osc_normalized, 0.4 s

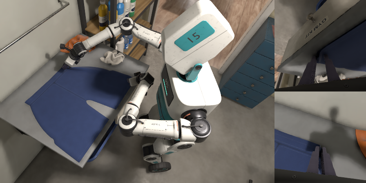R 715 -360 191, 50 -20 -84, -37 -93 0, 8. L 276 -245 190, 23 -58 -78, 93 36 1, 26. Base. Camera 436 504 1201, -16 -53 -83, -99 11 12

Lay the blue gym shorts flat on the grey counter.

[0.000, 0.000, 0.000, 0.000, 0.000, 0.000, 0.89, 0.025, 0.011, 0.000, -0.002, 0.002, -0.002, 0.77, 0.000, 0.000, 0.000]
